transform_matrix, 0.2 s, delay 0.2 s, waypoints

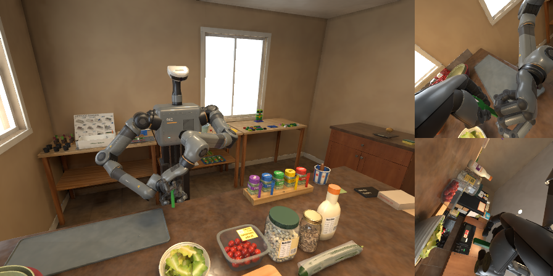R 579 -160 177, 95 -32 0, 30 90 31, 16, tips 18 24 108, 26 69 109, 6 44 73, -13 41 65. L 578 -161 226, -1 0 -100, 8 100 0, 0, tips 15 -33 123, 24 -54 125, 6 -45 63, -14 -43 57. Base. Camera 1289 -293 701, -88 35 -32, 37 93 1
right matrix: 0.098 0.303 0.948 0.579 0.292 0.902 -0.318 -0.160 -0.951 0.308 -0.001 0.177; gripper: 0.016; thumb: 0.018 0.024 0.108; index: 0.026 0.069 0.109; middle: 0.006 0.044 0.073; ring: -0.013 0.041 0.065
left matrix: -0.997 0.081 -0.007 0.578 0.081 0.997 -0.004 -0.161 0.006 -0.005 -1.000 0.226; gripper: 0.000; thumb: 0.015 -0.033 0.123; index: 0.024 -0.054 0.125; middle: 0.006 -0.045 0.063; ring: -0.014 -0.043 0.057
base: 0.000 0.000 0.000

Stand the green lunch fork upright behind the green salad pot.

right matrix: 0.097 0.303 0.948 0.553 0.293 0.902 -0.318 -0.150 -0.951 0.309 -0.001 0.177; middle: 0.006 0.043 0.075; ring: -0.013 0.041 0.066
left matrix: -0.997 0.081 -0.007 0.577 0.081 0.997 -0.004 -0.161 0.006 -0.005 -1.000 0.226; thumb: 0.021 -0.049 0.118; index: 0.023 -0.038 0.118; ring: -0.013 -0.041 0.058
base: 0.000 0.000 0.001
